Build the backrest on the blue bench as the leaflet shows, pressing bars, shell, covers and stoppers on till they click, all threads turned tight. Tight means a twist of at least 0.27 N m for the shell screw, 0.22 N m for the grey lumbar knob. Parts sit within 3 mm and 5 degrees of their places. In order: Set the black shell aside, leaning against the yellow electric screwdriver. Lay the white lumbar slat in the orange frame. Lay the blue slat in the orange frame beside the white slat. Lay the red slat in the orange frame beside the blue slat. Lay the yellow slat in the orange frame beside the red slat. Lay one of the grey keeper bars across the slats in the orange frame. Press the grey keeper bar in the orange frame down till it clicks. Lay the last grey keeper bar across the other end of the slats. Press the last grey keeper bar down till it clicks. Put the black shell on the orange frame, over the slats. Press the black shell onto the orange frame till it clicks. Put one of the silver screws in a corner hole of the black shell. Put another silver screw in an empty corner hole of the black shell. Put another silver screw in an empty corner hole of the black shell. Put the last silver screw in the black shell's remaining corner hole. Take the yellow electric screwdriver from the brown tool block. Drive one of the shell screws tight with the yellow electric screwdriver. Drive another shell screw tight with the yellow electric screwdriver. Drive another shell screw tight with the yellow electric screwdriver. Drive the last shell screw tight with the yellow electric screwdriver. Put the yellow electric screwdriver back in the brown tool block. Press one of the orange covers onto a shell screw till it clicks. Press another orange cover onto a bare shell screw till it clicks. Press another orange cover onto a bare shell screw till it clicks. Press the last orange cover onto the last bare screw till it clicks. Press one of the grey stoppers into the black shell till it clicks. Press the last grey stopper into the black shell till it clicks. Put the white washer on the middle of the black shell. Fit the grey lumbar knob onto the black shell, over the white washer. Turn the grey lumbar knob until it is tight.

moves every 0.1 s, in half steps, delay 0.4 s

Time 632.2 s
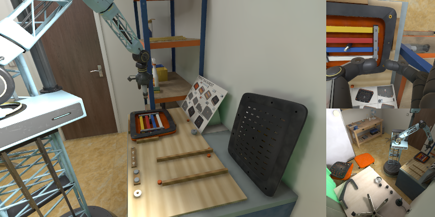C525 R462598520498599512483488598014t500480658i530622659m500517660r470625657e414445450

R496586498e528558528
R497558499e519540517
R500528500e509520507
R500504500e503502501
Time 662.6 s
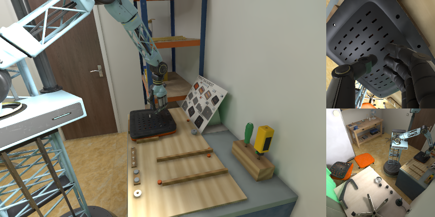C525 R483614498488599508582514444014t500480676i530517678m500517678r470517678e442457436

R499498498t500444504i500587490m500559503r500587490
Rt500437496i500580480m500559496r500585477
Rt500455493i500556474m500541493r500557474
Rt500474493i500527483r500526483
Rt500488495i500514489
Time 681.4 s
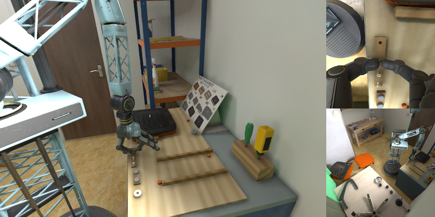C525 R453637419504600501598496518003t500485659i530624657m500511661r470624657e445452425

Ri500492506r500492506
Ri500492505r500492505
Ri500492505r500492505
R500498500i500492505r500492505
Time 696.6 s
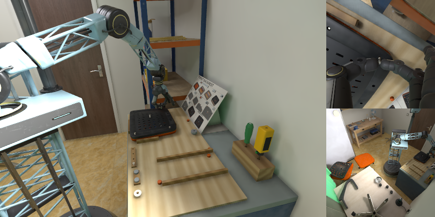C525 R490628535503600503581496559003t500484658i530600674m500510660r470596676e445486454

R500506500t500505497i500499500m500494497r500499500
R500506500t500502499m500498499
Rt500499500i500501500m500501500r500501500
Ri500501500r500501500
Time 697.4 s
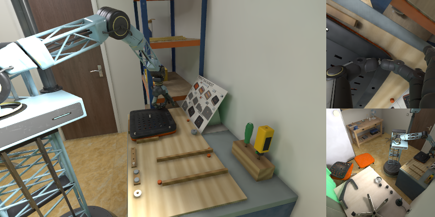C525 R490629535503600503581496559003t500483658i530600674m500510660r470596676e445487455

Rt500497500i500516489r500518488
Ri500513490r500514489
Ri500509493r500509493
Rr500507495
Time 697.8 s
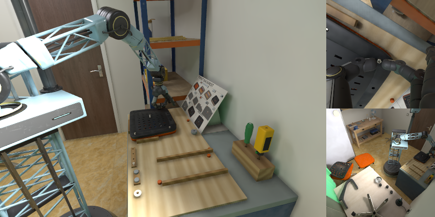C525 R490629535504600503581496559011t500480658i530607671m500514660r470605671e445487455

hold
Ri500501499
hold
hold
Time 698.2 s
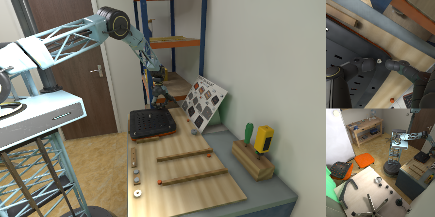C525 R490629535504600503581495559019t500478658i530622660m500520660r470621660e445487455

R498468492t500499500m500501500
R495440480500502500500i500502498
R489436446500504500500e499422459
R478462408500506500500e502418448
R476486386500508500500e501422443
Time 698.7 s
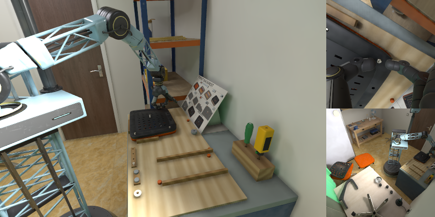C525 R490629535503600503581496559019t500478658i530623658m500520660r470624657e445487455

R475500380498510501500
R473506381498510501500
R473506381498512501500
R475506380498512501500
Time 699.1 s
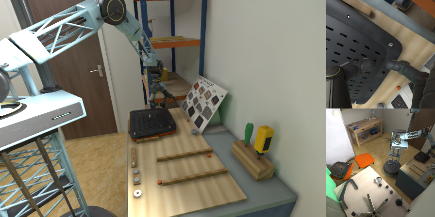C525 R487619523504600503582495557020t500477658i530623659m500521660r470624657e444473447

R473506381498512501500
R475508380498512501500
R473508381499512503500
R473508381499514503500
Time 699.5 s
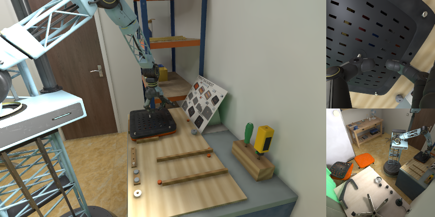C525 R481620499505600503586494550020t500477658i530623659m500521660r470624657e443460438

R475506380498514501500
R473506381498512501500
R474506383498512501500
R475508380498514501500
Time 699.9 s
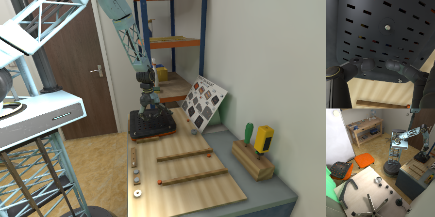C525 R475622475504600503590495542020t500477658i530623659m500521660r470624657e441451430

R476508382498514501500
R473508381500512500500
R473508381500510500500
R473506381498510501500
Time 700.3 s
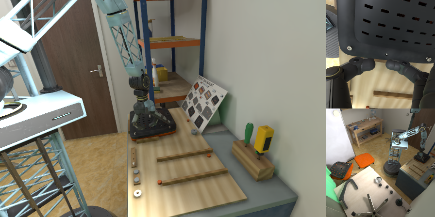C525 R469623451504600502594495534020t500477658i530623659m500521660r470624657e441445422

R474506383498510501500
R475508384498510501500
R476510393500508500500
R480520416500506500500
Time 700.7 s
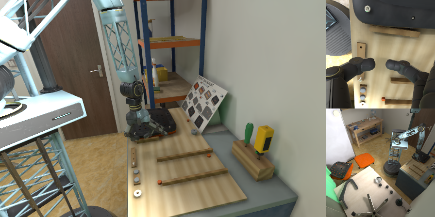C525 R464625427505600502596495526020t500477658i530623659m500521660r470624657e442442415

R487528443
R494524471498502501500
hold
hold
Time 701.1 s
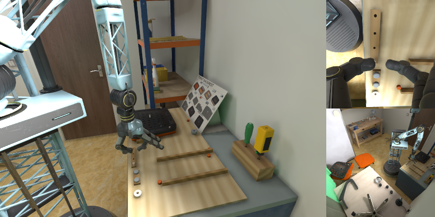C525 R458626404505600502598495520020t500477658i530623659m500521660r470624657e445441406

hold
hold
hold
R500500500
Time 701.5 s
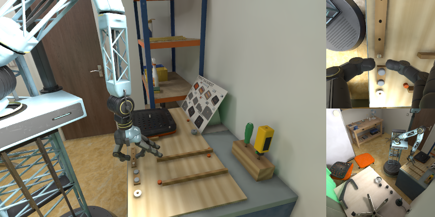C525 R457630399504600502598495518020t500477658i530623659m500521660r470624657e450445404

hold
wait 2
R498512501e504514523
R499526503e512528532
R499530503e516532527
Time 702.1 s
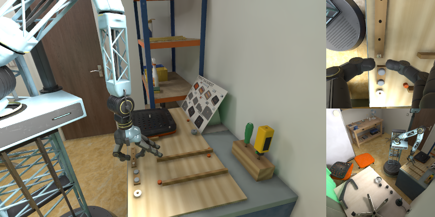C525 R457630399504600501598495518020t500477658i530623659m500521660r470624657e450445405

R500524500e513524518
R499516498e510518513
R500512500e506514510
Re503508505
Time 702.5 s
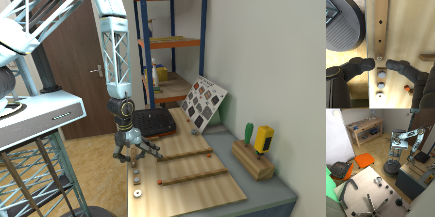C525 R457633399504600501598496519020t500477658i530623659m500521660r470624657e451448408

hold
R499500498
hold
Rt500504500i500502498m500496500
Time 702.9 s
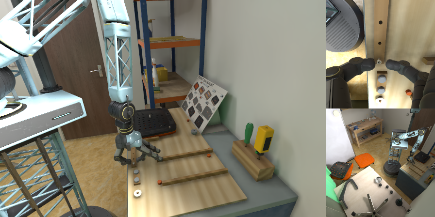C525 R457637399504600501598496518020t500477658i530623659m500521660r470624657e453452411

Rt500506500m500495500
Rm500495500
Rt500504500m500495500
Rt500503500m500495500
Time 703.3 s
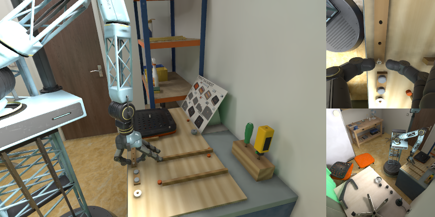C525 R457637399504600501598495518020t500477658i530623659m500521660r470624657e453453411

Rt500503500m500495500
Rt500504500m500495500
Rt500504500m500495500
Rt500501500m500499500
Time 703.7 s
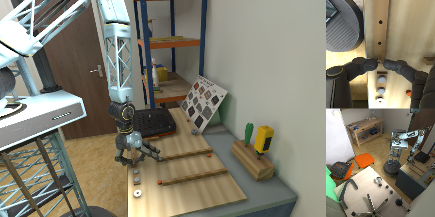C525 R457637399504600501598495518009t500482658i530622660m500515660r470624657e453453411

Rt500501498i500502498m500496497
Rt500503497i500499501m500493495r500496503
Rt500504497i500494505m500490494r500492507
Rt500505497i500492507m500491495
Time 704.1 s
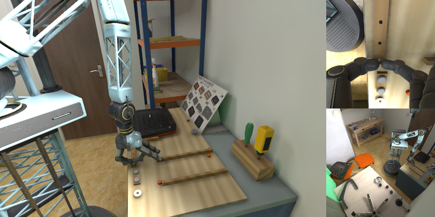C525 R457637399504600501598495518003t500485659i530622660m500511662r470624657e453452411

Rt500506497i500491507r500492506
Ri500492506m500491495r500492506
Rr500492506
Ri500497502r500492505
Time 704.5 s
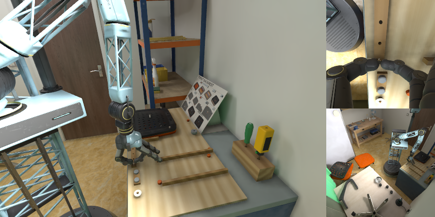C525 R457637399504600501598496518003t500484658i530619662m500510660r470620661e453453411

hold
R500494500
R500490500i500499500r500495503
R500484500i500499501r500494503
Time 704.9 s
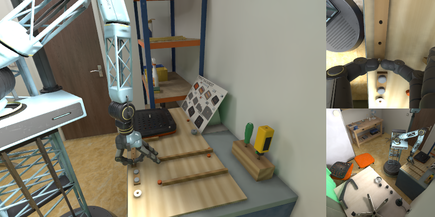C525 R457637399504600501598496518003t500484658i530610669m500510660r470611668e453453411

R498478501i500497501
R499460505500498500500i500496502
R498442513498494501500i500497502r500496502
R491440540498480501500i500495503r500496502
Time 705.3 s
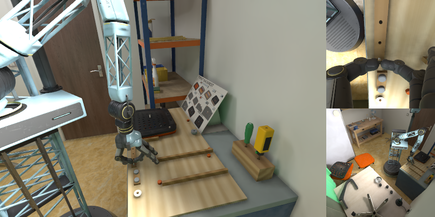C525 R457636399504600501598496518003t500485658i530607670m500510660r470604672e453452410

R485452569498464501500
R482472595498452501500i500498501
R483486601497446502500
R480494600497442502500i500499500r500499500
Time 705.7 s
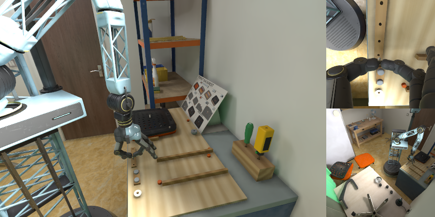C525 R457627401504600501598496521003t500485658i530605672m500510660r470598675e448444407

R482496599498440501500
R481496597499438503500
R481496597499436503500i500497501
R484496594499434503500
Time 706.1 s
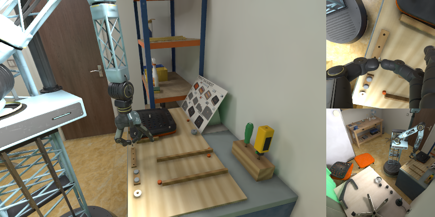C525 R454622417503600501587497549003t500485658i530601674m500510660r470596676e438437413

R482496595501432502500i500497501
R484494594501432502500i500497501
R483494592501432502500
R483496592501432502500
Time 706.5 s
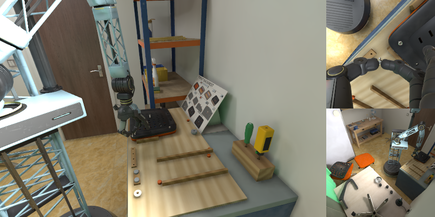C525 R451621437502600500558499581003t500485658i530599675m500510660r470595676e436438419

R483496592501432502500
R484496591501432502500
R484496591501432502500
R483496592502432503500
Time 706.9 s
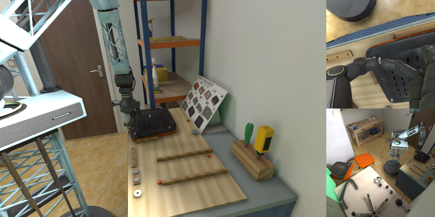C525 R448620456501600500513500599003t500485658i530595676m500510660r470595676e438441420

R482494595502434503500
R484496594502434503500
R482496595503434501500
R482496595503436501500
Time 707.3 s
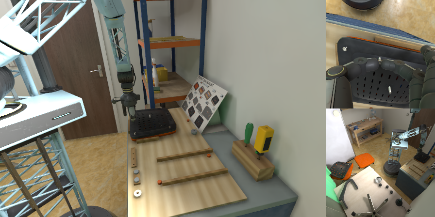C525 R444619477499600500460500591003t500485658i530595676m500510660r470595676e445448421

R481494597503440501500
R480496600504442502500
R481498602504444502500
R481504597503450501500e509566543
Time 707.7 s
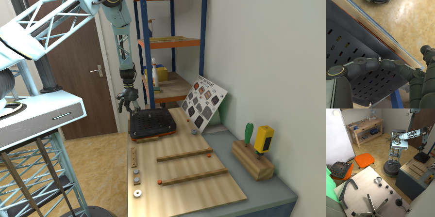C525 R441618497497600500422498563003t500485658i530595676m500510660r470595676e451458424

R483514589503456501500e503564547
R487536561503470501500e501558541
R494548534502484499500e501548532
R496538509
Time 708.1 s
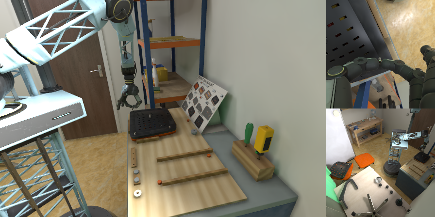C525 R438617517495600500404496527003t500485658i530595676m500510660r470595676e455470431

hold
hold
hold
R502500499
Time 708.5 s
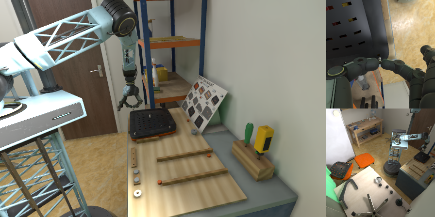C525 R436624528495600499400495508003t500485658i530595676m500510660r470595676e455482440

R503502498503500501500
R504504495
R503506493
R502506496
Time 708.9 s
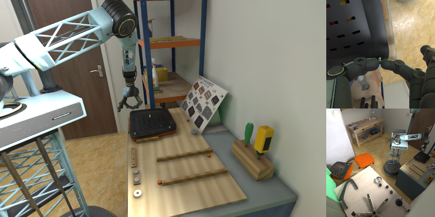C525 R436626528496600500400496508003t500485658i530595676m500510660r470595676e455483440

R501508497
R500508500
hold
R500502500
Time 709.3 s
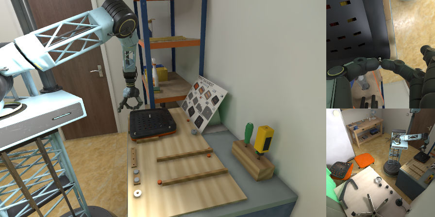C525 R437627528495600501400495508003t500485658i530595676m500510660r470595676e456484439

hold
hold
hold
hold
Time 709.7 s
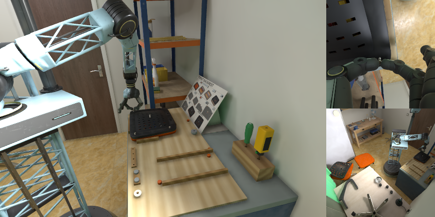C525 R437628528495600501400495508003t500485658i530595676m500510660r470595676e456485440

hold
R497498499
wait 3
R499502498
R499506498t500505497m500493496
